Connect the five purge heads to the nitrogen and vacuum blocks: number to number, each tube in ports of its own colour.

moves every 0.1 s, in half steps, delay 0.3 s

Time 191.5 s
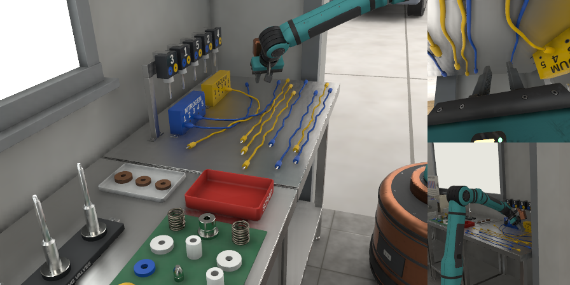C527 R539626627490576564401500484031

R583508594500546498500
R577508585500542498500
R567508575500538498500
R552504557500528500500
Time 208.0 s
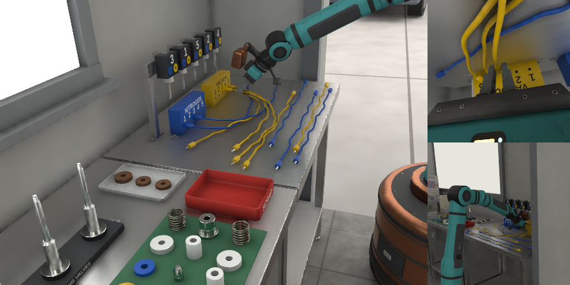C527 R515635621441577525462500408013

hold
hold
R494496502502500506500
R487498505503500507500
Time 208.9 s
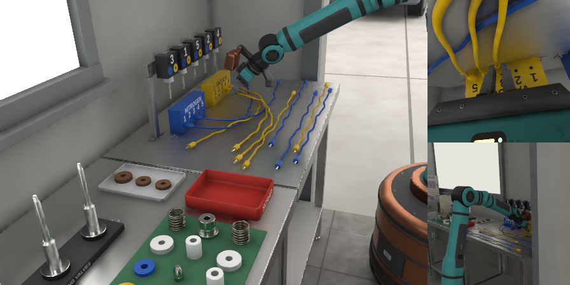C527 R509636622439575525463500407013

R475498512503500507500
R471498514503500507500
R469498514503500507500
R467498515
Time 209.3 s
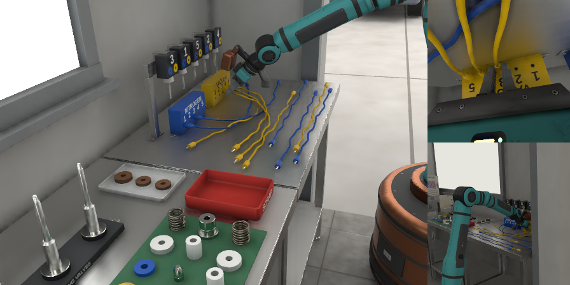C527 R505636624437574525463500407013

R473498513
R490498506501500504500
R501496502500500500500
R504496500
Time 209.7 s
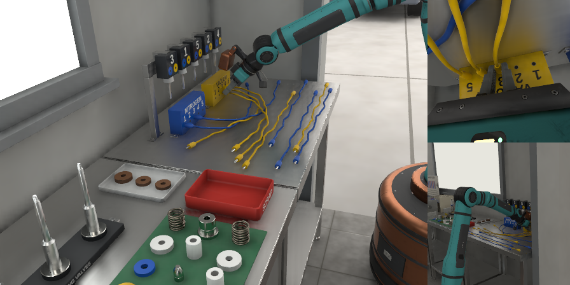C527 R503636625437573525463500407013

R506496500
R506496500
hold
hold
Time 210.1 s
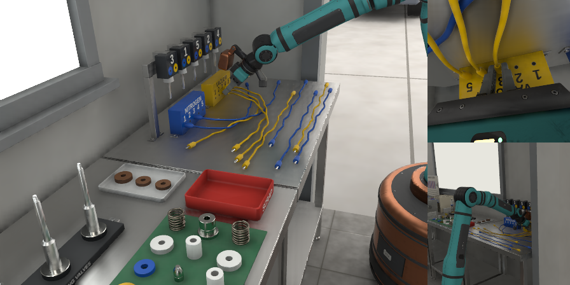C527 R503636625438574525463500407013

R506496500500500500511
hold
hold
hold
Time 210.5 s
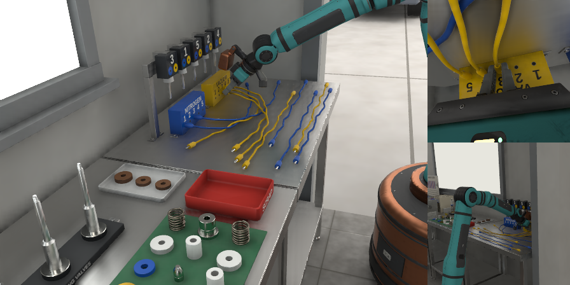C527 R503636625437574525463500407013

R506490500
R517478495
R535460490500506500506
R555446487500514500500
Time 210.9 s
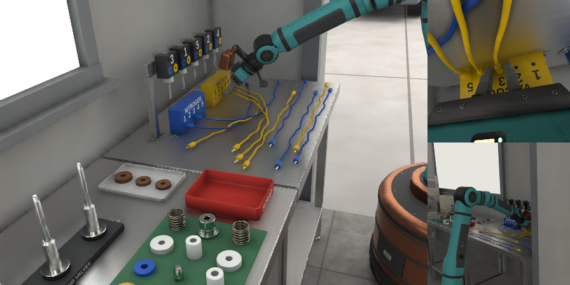C527 R504636624437574525463500407024

R565450489499526498500
R565464494499536498500
R562482499499542498500
R559490504500546500500
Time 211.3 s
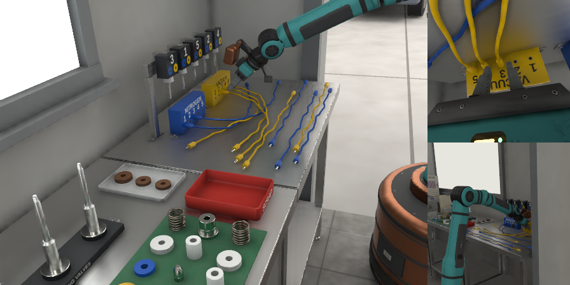C527 R510630623439574528459500409030

R559492503500546500500
R560492503500546500500
R559492502500546500500
R559494501499546499500
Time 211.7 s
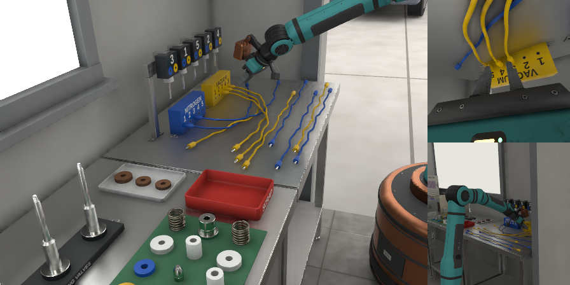C527 R520627622448575541438500422030

R561498501499546499500
R561500499498546499500
R562500498499546497500
R561500498499546497500
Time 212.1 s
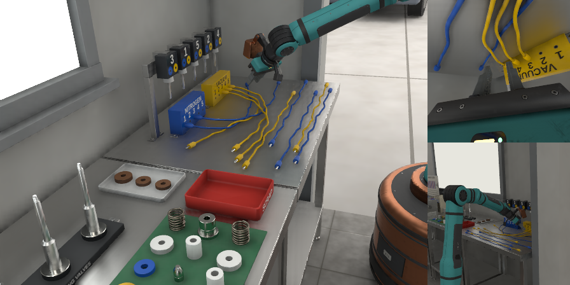C527 R529626623459575552421499439030

R561500499499546497500
R561502499500546500500
R562502497500546500500
R563502497498546500500
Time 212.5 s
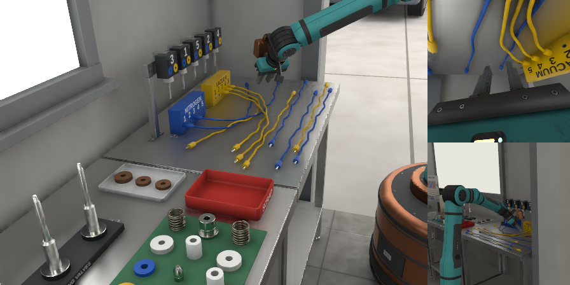C527 R540626622477575562406500466030

R562504497498546498500
R563506497498546498500
R562508495498546498500
R562508494498546500500
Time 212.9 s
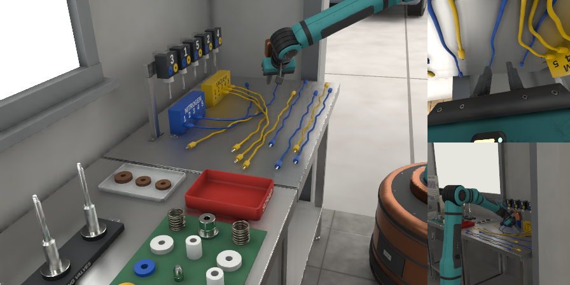C527 R551627622494576565400499492030

R558508495498544500500
R550508496498538500500
R540506497500530498500
R530502497499522498500
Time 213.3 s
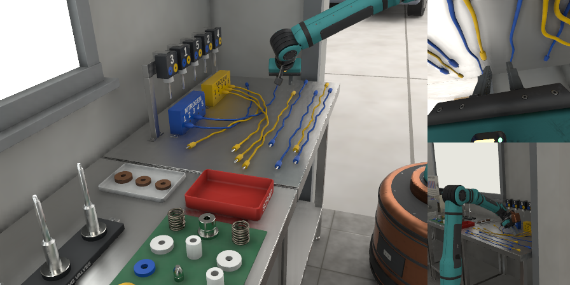C527 R561628621512576564402499519030

R518500498
R510498498500506500500
hold
R503498501
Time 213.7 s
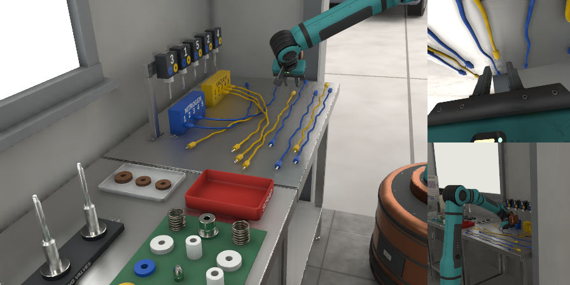C527 R567630620523576560407500536030

hold
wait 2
R504512509500500500493
R506528519
R508546525
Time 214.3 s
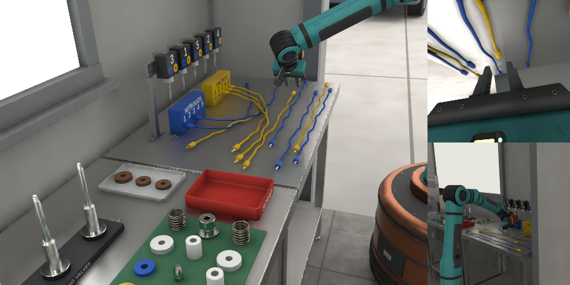C527 R568630620524576560407500537030

R506552521
R505544513
R502528506
R503512501
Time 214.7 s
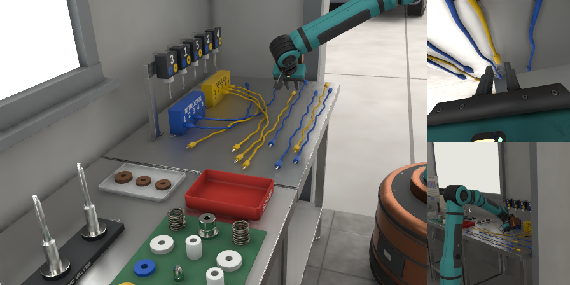C527 R568635623524576560407500538023

R503504501
R503500501
R503498501498500501477
hold
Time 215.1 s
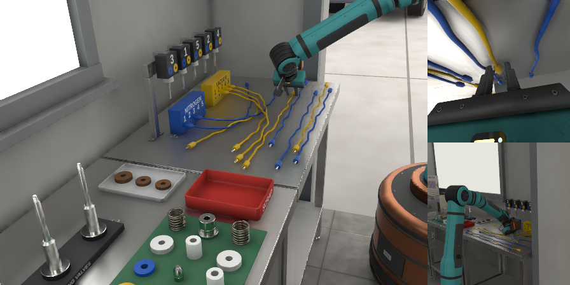C527 R569640624524576560407500538023

hold
hold
hold
hold
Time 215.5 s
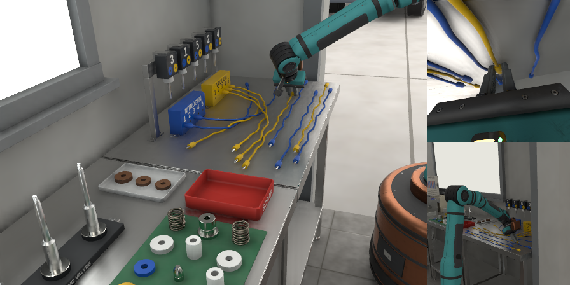C527 R569640624524577560407500538013

R503480501
R498462501500496500500
R484448498500484500500
R470448495500472500500
R456456491501462502500
R451468491501456502500
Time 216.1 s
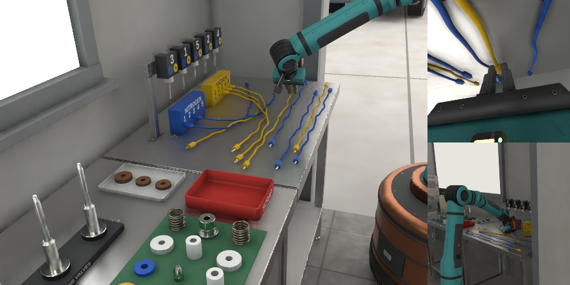C527 R568637624523577560407500536013

R448476489500454502500
R447482490500452500500
R446484488500452502500
R447488488500452502500
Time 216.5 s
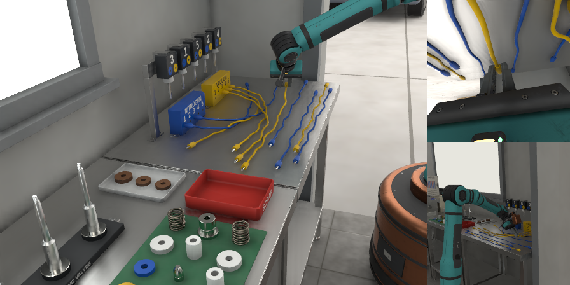C527 R561630623510577564401500515013

R446490489500452502500
R447492487500452502500
R447494487500452500500
R448496485500452502500
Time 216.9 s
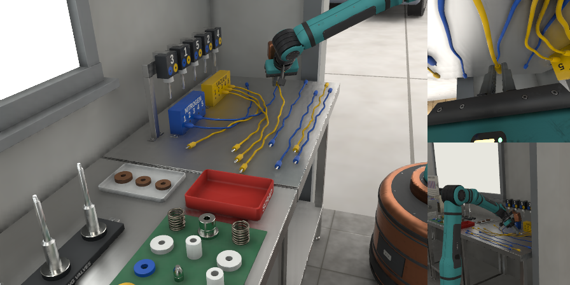C527 R551628621492577564401500487013

R448498485499452502500
R448498485499452502500
R449500486499454502500
R449502484499454502500
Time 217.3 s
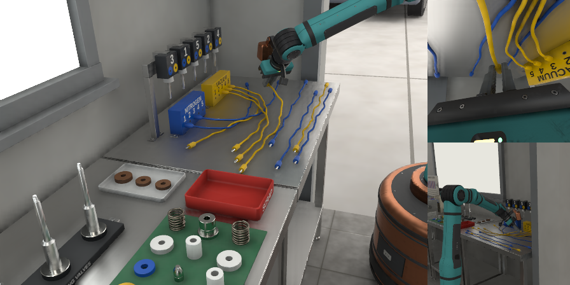C527 R541628618474576559409500459013

R449504482499452502500
R450506483500452500500
R451510483500452500500
R451512483499452501500
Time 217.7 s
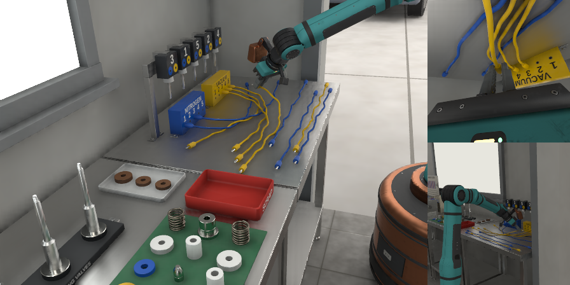C527 R532628616459577549423500436013

R448514484498454501500
R443516486498456501500
R435522498500466500500
R433524510501476502500
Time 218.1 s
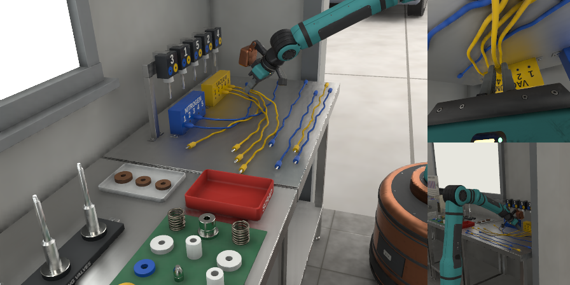C527 R523631612447577536445500417013

R441520516
R456508514
R478500509
hold
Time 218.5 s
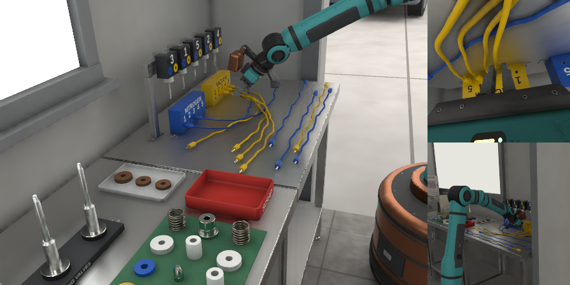C527 R512635612441577525462500408013

hold
hold
R495500504500500504500
R490500506501500508500
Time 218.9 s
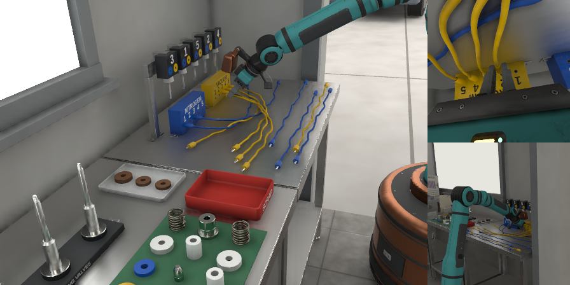C527 R507636614440576524463500407013

R484500509
R482498509
R482498509
R482498509
R478498511501500504500
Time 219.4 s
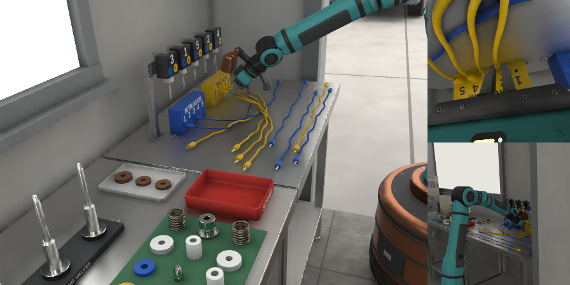C527 R506636615438574524463500407013

R475498512503500507500
R469498514504500509500
R467498515
R465498516
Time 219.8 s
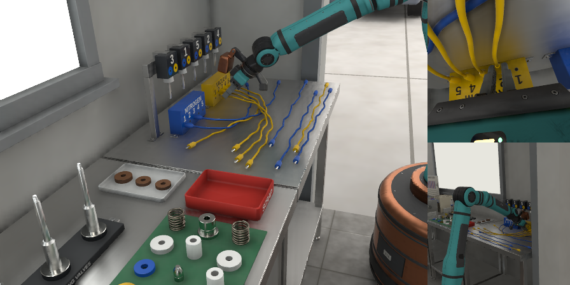C527 R502636616437574524463499407013

hold
R490498506501500502500
R501498502500500500500
R506498500499500498500
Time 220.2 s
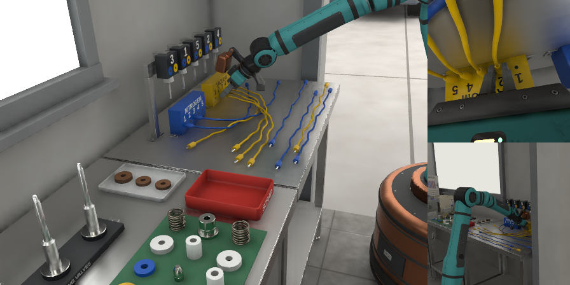C527 R500636617436573525463500407013

R508498499
R509498501
hold
hold
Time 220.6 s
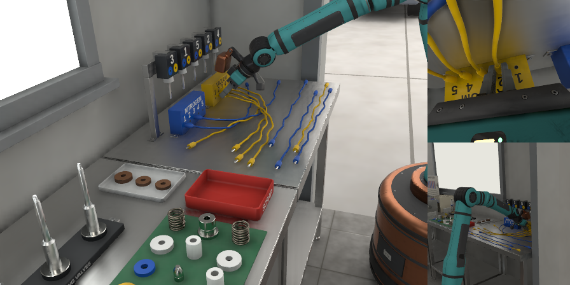C527 R500636617437574524463499407013

R504496500500500500500 B500500500
hold
hold
hold
R503496501
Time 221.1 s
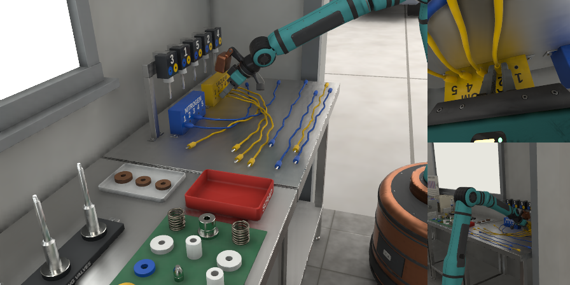C527 R500636617437574524464499407013

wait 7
R503496501500500500511
hold
hold
R502498499
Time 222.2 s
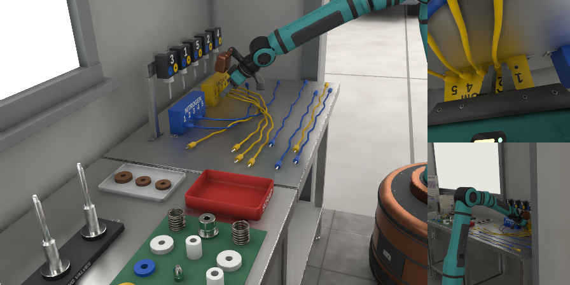C527 R500636617437574524464499407013

R504496499
R514486497500502500500
R526470490500502500507
R540454471500494500500
R549446450500482500500
R549454432500470500500
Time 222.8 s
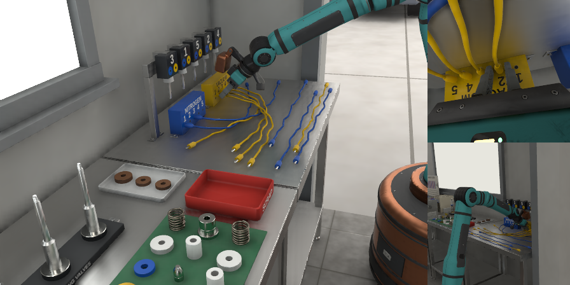C527 R500636617437574524464499407024

R542470420500462500500
R532486411499456498500
R528490409500454498500
R529492408500454498500
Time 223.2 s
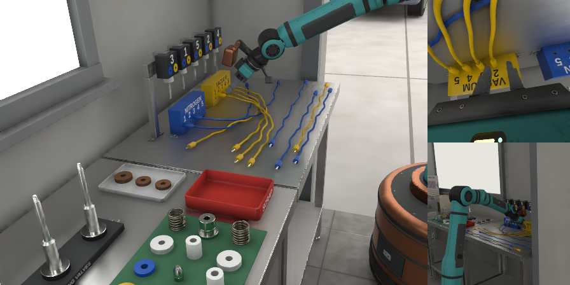C527 R508628609436574519471500404031

R531492408500454500500
R531492407498454500500
R531496407498452500500
R532498407498452498500
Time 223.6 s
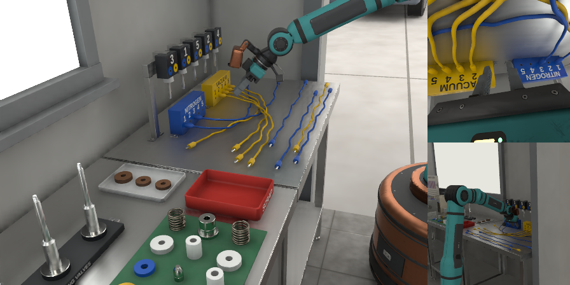C527 R512627596434575504494500400031

R534498408500452500500
R533498409500454500500
R534500408498454499500
R534500408499454497500
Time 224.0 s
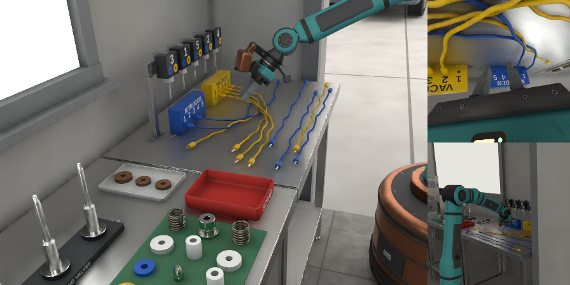C527 R518626578436575484524500403031

R534502410499452497500
R535502409499452497500
R535504411498452499500
R537504410498454499500
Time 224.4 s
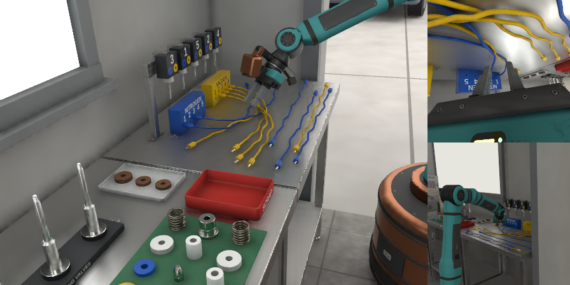C527 R523626562443575468549500413031

R537504410500454500500
R537506413501454499500
R536508413502454499500
R534508422499458498500
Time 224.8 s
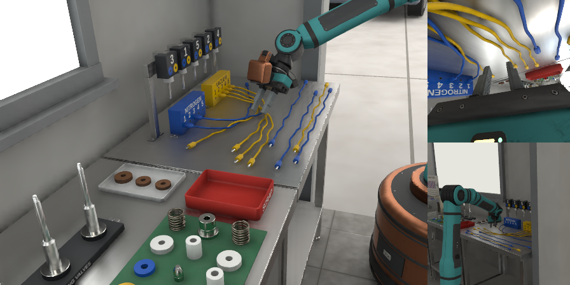C527 R528627549453576455569500427031

R530506433499464498500
R524504452499472498500
R517502467500480500500
R510500482
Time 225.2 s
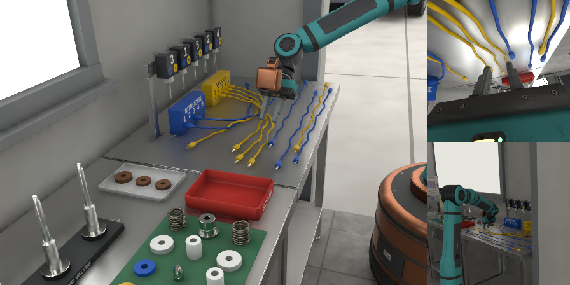C527 R535629532468577444587500451031

hold
hold
hold
R497500486500500500469
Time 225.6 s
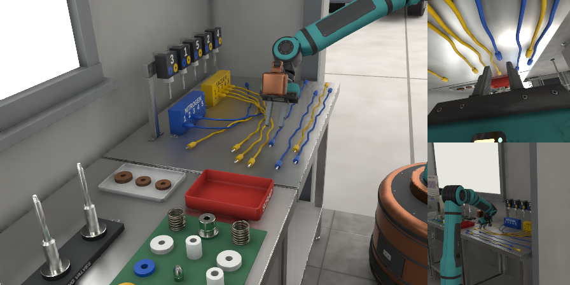C527 R538630525476577440593500463031

R490506469
R481514445
R475520430
R474530429500498500500
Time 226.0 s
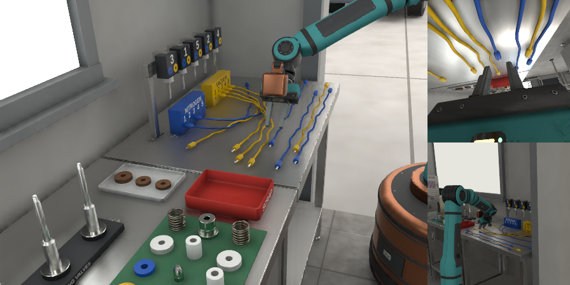C527 R537630524476577440593500463020

R479536442
R488538464
R496528484
R502516495
